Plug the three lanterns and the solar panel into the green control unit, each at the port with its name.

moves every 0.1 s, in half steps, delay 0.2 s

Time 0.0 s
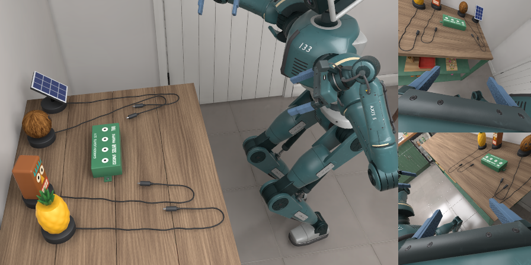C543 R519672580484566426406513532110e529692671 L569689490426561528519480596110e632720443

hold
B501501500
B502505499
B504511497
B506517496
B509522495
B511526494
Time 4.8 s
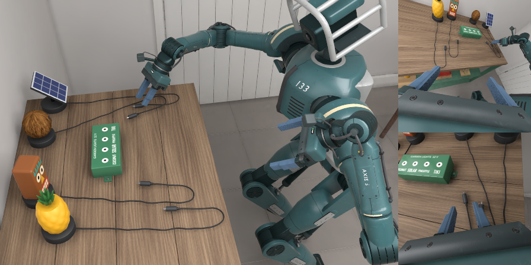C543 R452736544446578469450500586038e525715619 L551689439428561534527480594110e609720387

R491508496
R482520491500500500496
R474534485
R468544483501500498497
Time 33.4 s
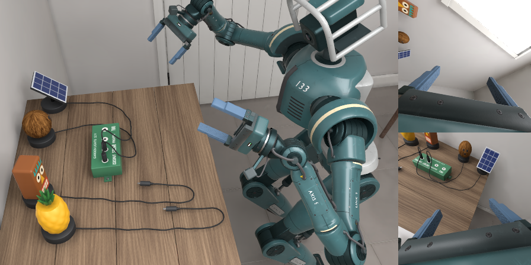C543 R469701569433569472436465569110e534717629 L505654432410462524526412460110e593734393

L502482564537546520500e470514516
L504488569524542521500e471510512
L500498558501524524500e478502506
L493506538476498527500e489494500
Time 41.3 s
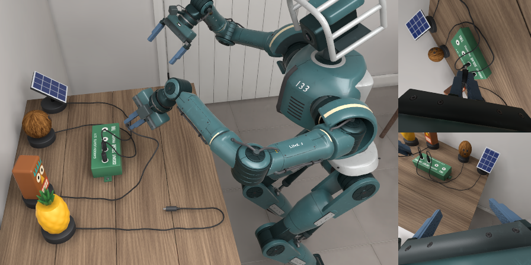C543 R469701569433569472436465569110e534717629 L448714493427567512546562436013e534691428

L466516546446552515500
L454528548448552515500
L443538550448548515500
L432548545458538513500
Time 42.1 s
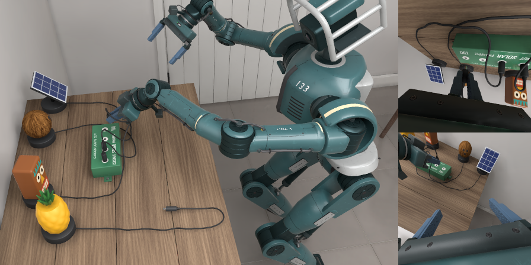C543 R469701569433569472436465569110e534717629 L428725512423561517481503402013e526692452

hold
hold
hold
hold
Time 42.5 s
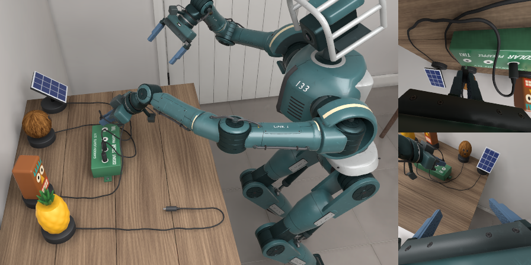C543 R469701569433569472436465569110e534717629 L423728513422561517478500402013e525695458

hold
L501506498
L503512499
L502516501
L500512500
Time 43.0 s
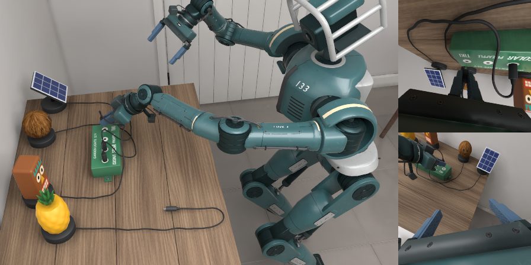C543 R469701569433569472436465569110e534717629 L424729513422561517478500402013e525695457

L500510500
L500510500
L500510500
L500512500
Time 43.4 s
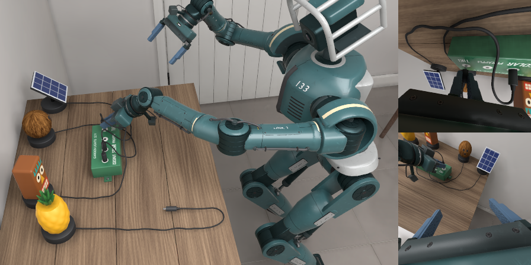C543 R469701569433569472436465569110e534717629 L424732513422561517478500402013e525697457

hold
hold
hold
L500516500
L500522500
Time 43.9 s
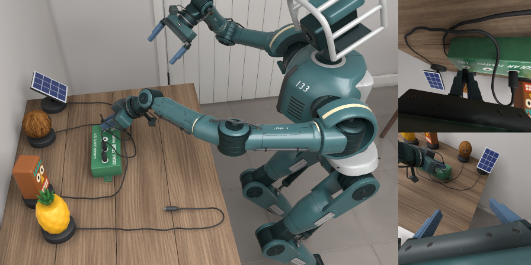C543 R469701569433569472436465569110e534717629 L424732513422560517478500402013e525697457

L497530501
R497502501 L497534501
hold
hold
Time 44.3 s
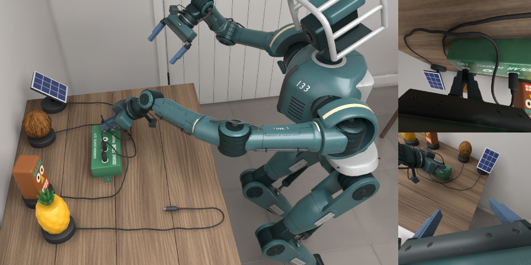C543 R470701569433568472436465569110e534717629 L424734513421559517478500402013e525698457

L498514499
L500504500
L500500500
L500496500
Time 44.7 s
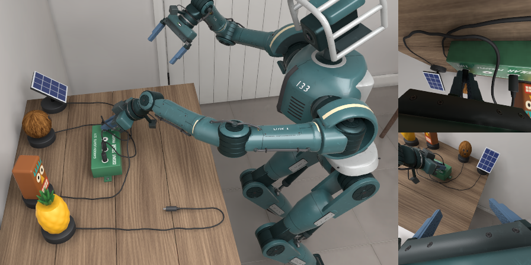C543 R469701569433569472436465569110e534718629 L424734513422560517478500402013e525698457

hold
hold
L500496500499500502517
hold
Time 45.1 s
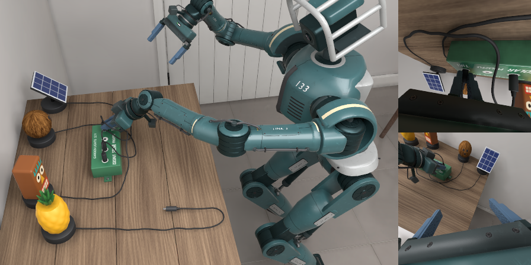C543 R469701569433569472436465569110e534717629 L424734513423561517478500402013e525698457

L501496498500500500500
hold
L500500500
hold
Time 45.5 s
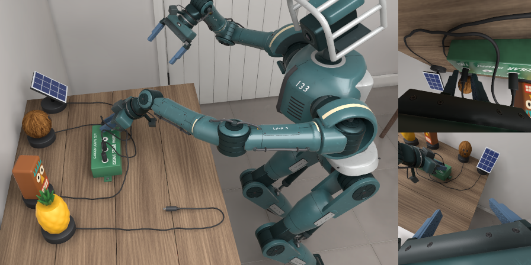C543 R469701569433569472436465569110e534717629 L424733513422561517478500402030e525698457

L506500500503496499500
L518496499510492497500
L528490501523482497500
L533484505538470492500
L531480508549460490500
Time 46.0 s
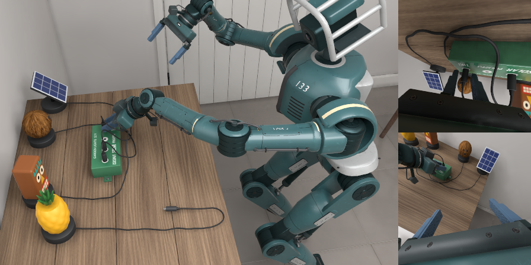C543 R469701569433569472436465569110e534717629 L425733513422561517481503402030e526697455

L525476513554454490500
L521474513557452489500
L517472516559454488500
L518468514559454488500
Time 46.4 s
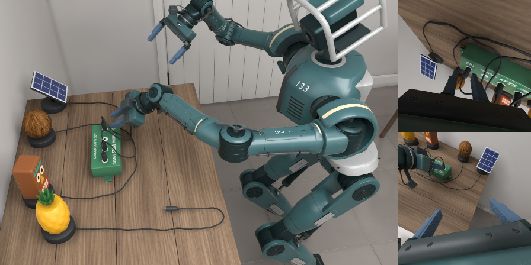C543 R469701569433569472436465569110e534717629 L432729515422561516508536407030e526697451

L518464514557454489500
L519456517557454489500
L522448515558454489500
L526434511557454489500
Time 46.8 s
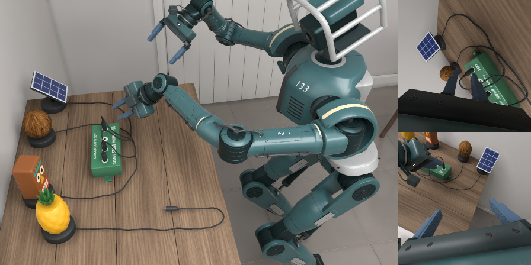C543 R469701569433569472436465569110e534717629 L436722518423561517540568438030e526697451

L530420506554456490500
L528422505542464492500
L522440500528476494500
L513466499514488497500
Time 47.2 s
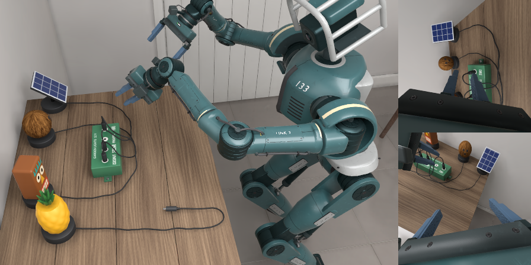C543 R469701569433569472436465569110e534717629 L441708520423561517560579486030e526694452

L505486498
hold
L500500500500500500500
hold
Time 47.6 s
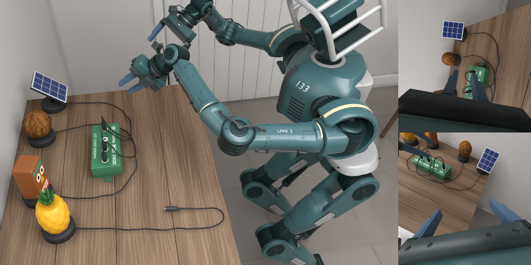C543 R469701569433569472436465569110e534717629 L445700520423561516562578504030e526691452

hold
L509502484508494497500
L521502465516484493503
L540502434527468487500
L556504411537456483500
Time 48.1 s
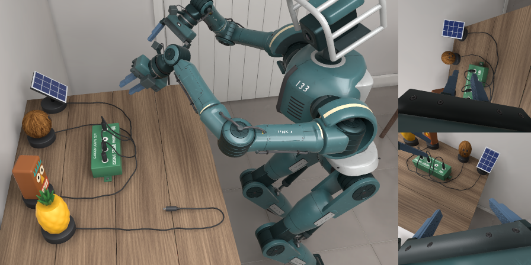C543 R469701569433569472436465569110e534717629 L446700518423562516564577509030e527691451

L568508392543450481500
L571510384545448480500
L574514383544446482500e537538411
Re500500500 L572518383542446483503e545542417
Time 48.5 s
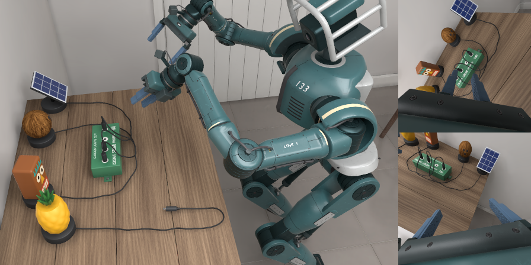C543 R469701569433569472436465569110e534717629 L458701499427567510563561548033e530695435

L572524383537448483500
L570528382535450484503
L570538384534452486500
L567544385531452487500
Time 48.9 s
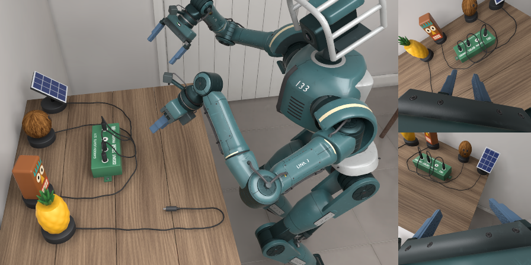C543 R469701569433569472436465569110e534717629 L473705474433574505544534583036e539703417

L563556390529454488500
L553568397525460491500
L538586412521468491500
L524594432516474493500
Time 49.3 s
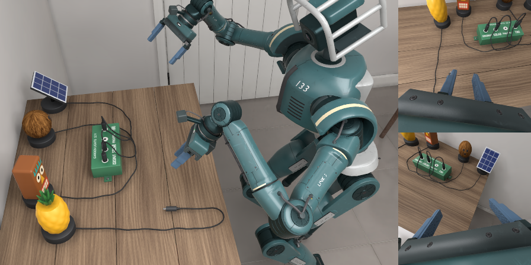C543 R469701569433569472436465569110e534717629 L487715450438578501515510598036e557711400

L508580460508484497500
L498554484503494499500
L494526498
hold
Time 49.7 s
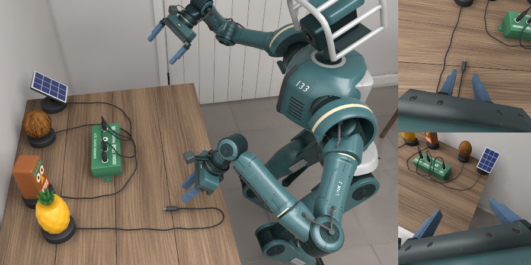C543 R469701569433569472436465569110e534717629 L490732438440580500499500600036e574717392

L500500500
hold
L500502500
L491510501
L480520501500500500495
L470534500
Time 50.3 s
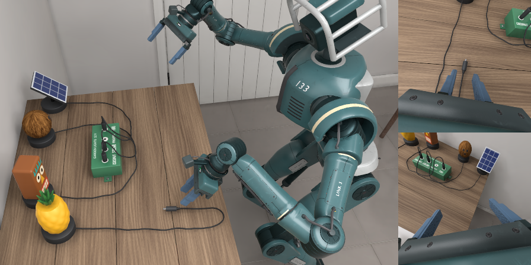C543 R469701569433569472436465569110e534717629 L490734437441580500499500600036e575719392

L465542501500500500494
L470544500
L477540499
L486528498
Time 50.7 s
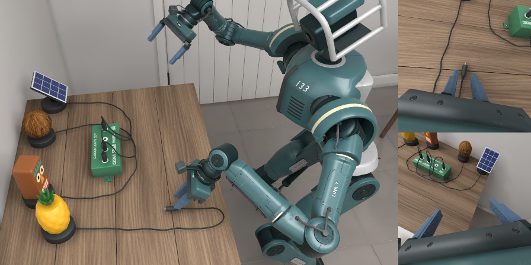C543 R469701569433569472436465569110e534717629 L484741438441581500499500600029e572722394

L491518501
hold
hold
L500502500500500500471
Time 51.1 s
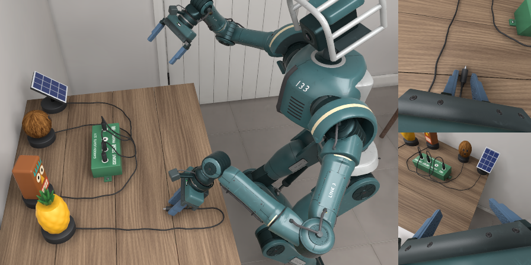C543 R469701569433569472436465569110e534717629 L480747437441581500499500600029e571724395

hold
hold
hold
hold
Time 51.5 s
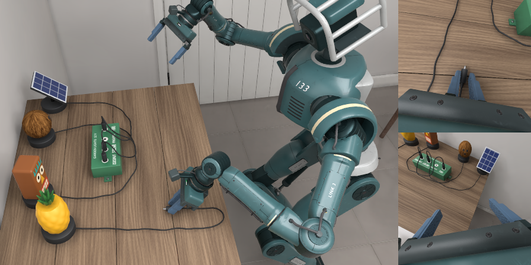C543 R469701569433569472436465569110e534717629 L480747438441581500500500600014e571724395

hold
L498486499496508500500
L494470504488518502500
L487450516477534503500
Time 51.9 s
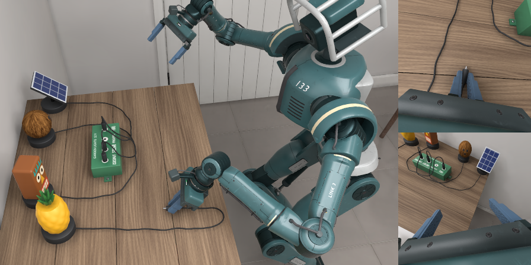C543 R469701569433569472436465569110e534717629 L480747438441581500500500600013e571724395

L480440527468546504500
L473438534463554506500
L471444540460556507500
L469450544458556507500
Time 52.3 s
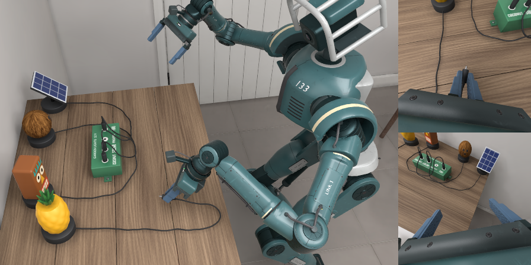C543 R469701569433569472436465569110e534717629 L477736441439579501526519595013e567721396

L469454544458556507500
L466458545458554508500
L468462545458554508500
L468466547456554508500
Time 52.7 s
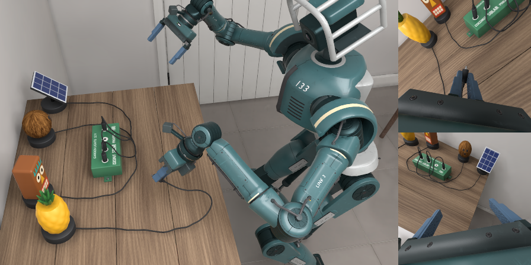C543 R469701569433569472436465569110e534717629 L471726450435576503558547567013e557715401

L468468547455554510500
L468472547455554510500
L470474546455552510500
L470478546453552509500
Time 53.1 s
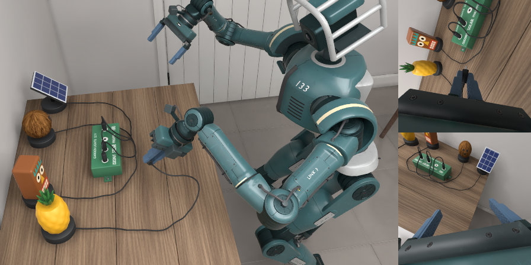C543 R469701569433569472436465569110e534717629 L464719461431572504571567521013e549710406

L471482549452552511500
L471486549452552511500
L471490549452550511500
L471494549452550511500
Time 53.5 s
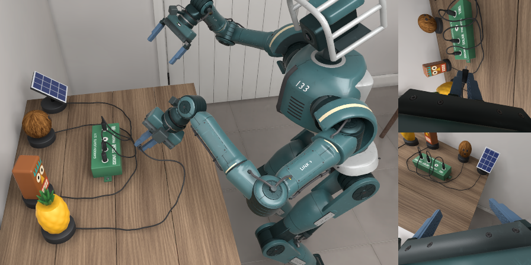C543 R469701569433569472436465569110e534717629 L458714471428569506564570470013e543704412

L471496549452550511500
L469500548452548513500
L467506549450548512500
L462512551450548512500
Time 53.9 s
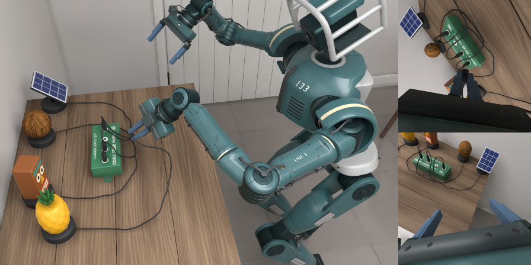C543 R469701569433569472436465569110e534717629 L451713481425565509540556428013e538700419

L457518552450548512500
L446530553449546514500
L435538553451544514500
L427546546463534511500
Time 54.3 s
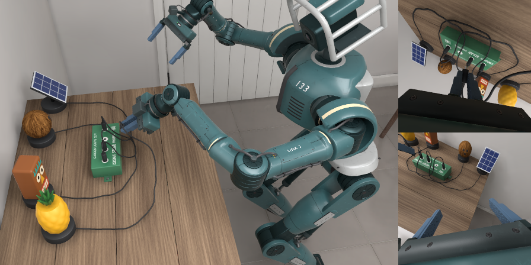C543 R469701569433569472436465569110e534717629 L443716492422562511506526404013e533697427

L430548534475522507500
L447540519488510504500
L466524508497504503500
L484512502
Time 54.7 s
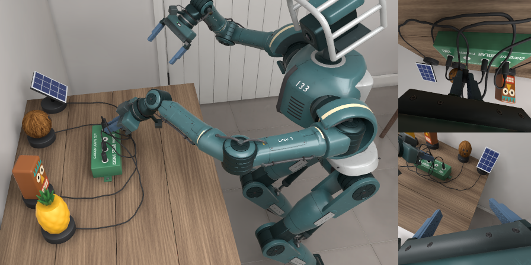C543 R469701569433569472436465569110e534717629 L428726501420559513484501401013e528698441

hold
hold
hold
L500508500
L503514499
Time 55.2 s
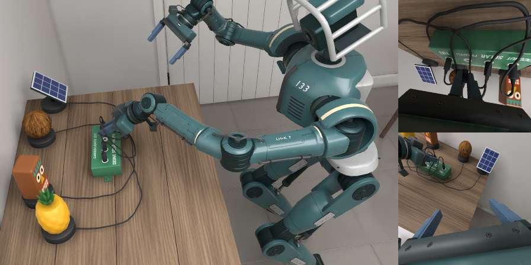C543 R469701569433569472436465569110e534717629 L425728502420558514483500401013e527700446

L503516499498500499500
L500512500
L499512502
L500512500
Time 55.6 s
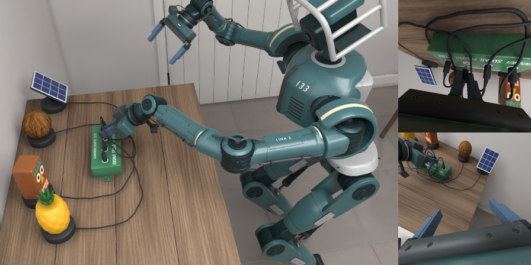C543 R469701569433569472436465569110e534717629 L425730501420558514483500401013e527701445

L500512500
L502512501
hold
L500510500
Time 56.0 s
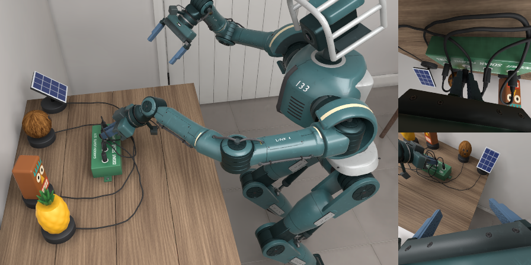C543 R469701569433569472436465569110e534717629 L425732501420558513483500401013e527702446

hold
hold
L500516500
L499524502
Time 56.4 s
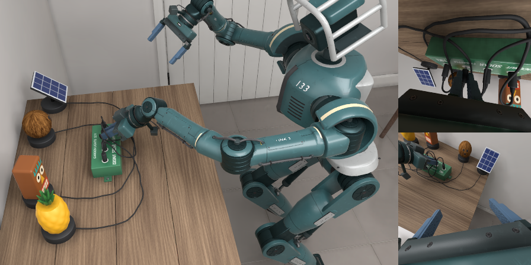C543 R469701569433569472436465569110e534717629 L425732501420558513483500401013e527702445

L497530501
L497534501
L497534501
L497524501
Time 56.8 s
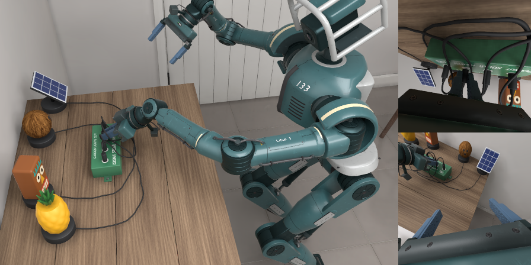C543 R470701569433568472436465569110e534717629 L425733501419557513483499401013e527703445

L499516502
L500506500
L500500500
L500496500
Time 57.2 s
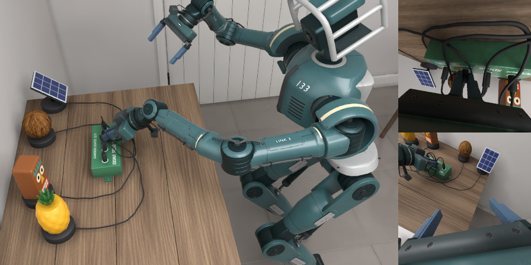C543 R469701569433569472436465569110e534718629 L425734501419557513483500401013e527703445

hold
hold
L502496501500500500517
hold
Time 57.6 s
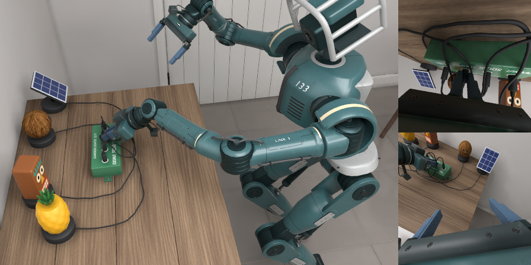C543 R469701569433569472436465569110e534717629 L425734501420559513483500401013e527702446

hold
hold
L506500500504498500500
L517496501512492498500
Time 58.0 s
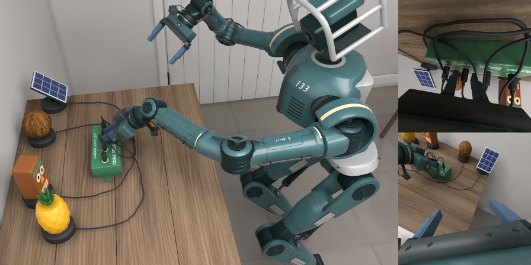C543 R469701569433569472436465569110e534717629 L426733502420559513483500401029e527702445

L527490503523482497500
L532484507539470494500
L530480510551460493500
L523476512558456491500
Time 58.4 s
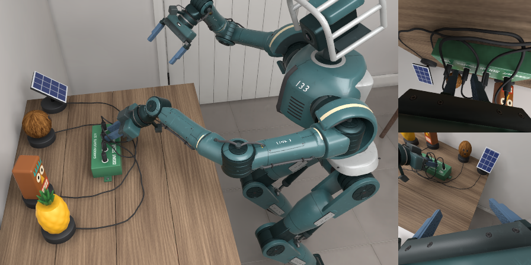C543 R469701569433569472436465569110e534717629 L430732502420559513492512401029e528702443

L520474515558456489500
L517470516558456489500
L517468518560454492500
L517464518560454492500
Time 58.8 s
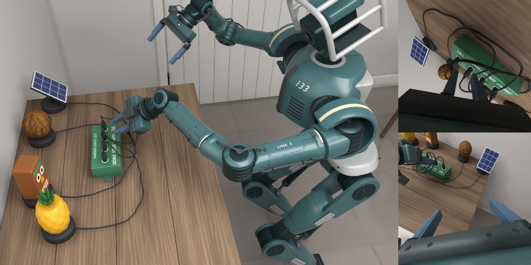C543 R469701569433569472436465569110e534717629 L435726505420559513524551417029e528705441

L517456516560456492500e499514513
L520446515560456492500
L525436513558456491500
L531422508553458492500
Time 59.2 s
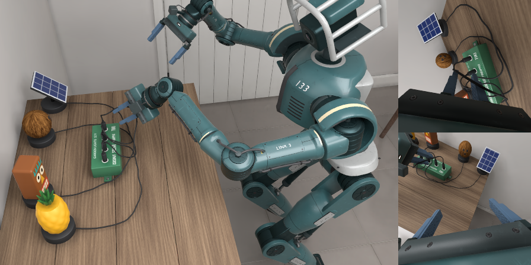C543 R469701569433569472436465569110e534717629 L438718508420559513549576458030e528707444

L530422506544466492500
L523440503530478495500
L513464499516488498500
L504486500
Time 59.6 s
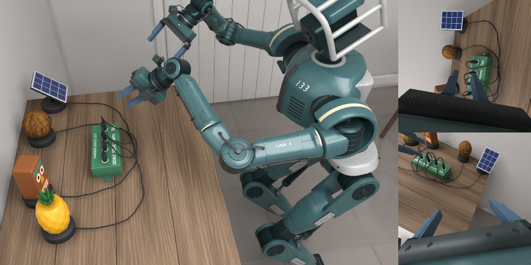C543 R469701569433569472436465569110e534717629 L445703510421559513560580502030e527704447

hold
hold
L500500500
L506500492502498501504
L514498477505494498500
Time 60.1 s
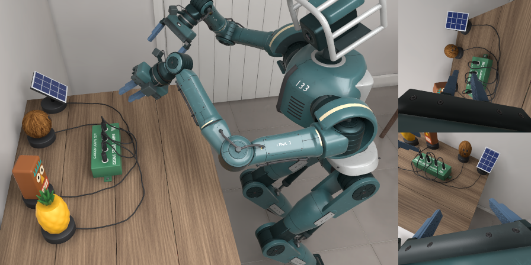C543 R469701569433569472436465569110e534717629 L446700510421559513561579508030e527703447

L526498452510488496512
L541498426520482493500
L554498405525478491515
L559498394528476490500e535536421
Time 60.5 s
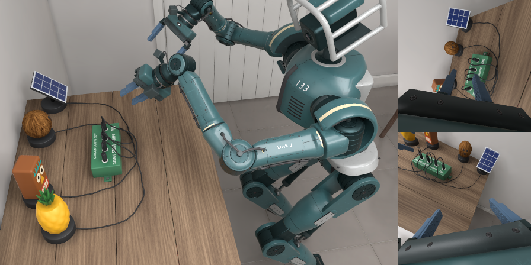C543 R469701569433569472436465569110e534717629 L449699505421560512561578513042e528704443

L561498393528474490515
L562500391528474490500
L562502391528474490516
L562504391526472489500
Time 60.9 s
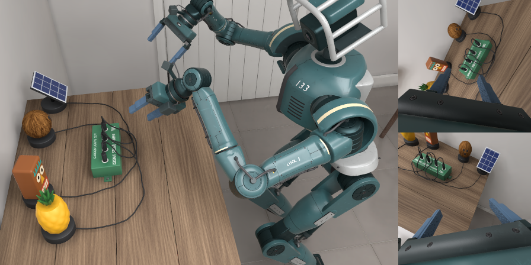C543 R469701569433569472436465569110e534717629 L461699483423562511561569539066e535710426

L562506391526472489516
L562506391528472490500e565526436
L561506393527472492515e567524443
L559508399525472491500
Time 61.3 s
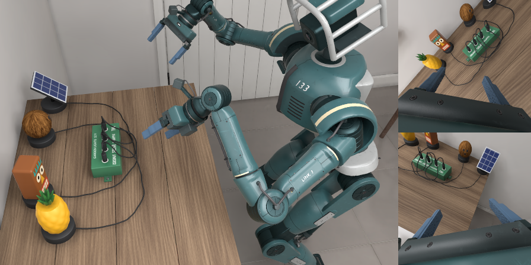C543 R469701569433569472436465569110e534717629 L474699461425566509556555562091e546715411

L549508417521478491507
L533506440513484495500
L519504465508490497500e533496479
Le515492489
